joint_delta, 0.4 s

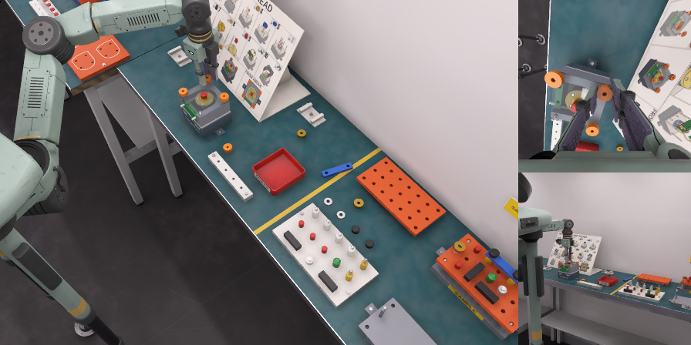R joints -41 113 88 86 67 94 -134, 770 -47 119, 0 0 -100, 100 -3 0, 23. Torso joints 568. Base. Camera 44 -779 1144, 44 34 -83, 58 -81 -3

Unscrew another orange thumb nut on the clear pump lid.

R501490491499510508329491 T501
